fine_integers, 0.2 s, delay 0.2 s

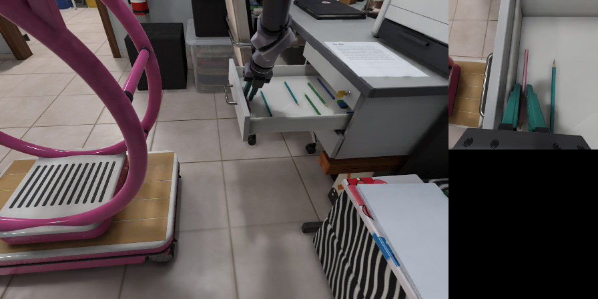R 696 75 16, -12 40 -91, 99 0 -12, 12. Camera 548 -613 419, 7 73 -68, 100 -9 1
69637,7542,1611,-19644,-19211,-2862,1214

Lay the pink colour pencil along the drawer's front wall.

69792,6928,2974,-19647,-19210,-2857,1214
